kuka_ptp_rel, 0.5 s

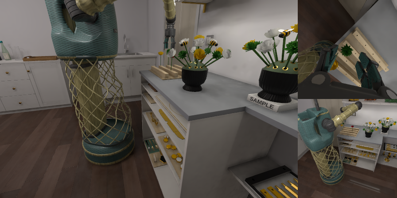R joints 107 4 71 99 105 71 30, 610 232 1092, 0 0 -100, 86 -52 0, 62. Torso joints 787. Base. Camera 723 -1100 1146, -21 89 -40, 97 22 -1

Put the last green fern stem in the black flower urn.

PTP_REL {A1 -2.08, A2 -0.64, A3 -2.14, A4 -0.03, A5 -2.37, A6 -2.23, A7 0.83}
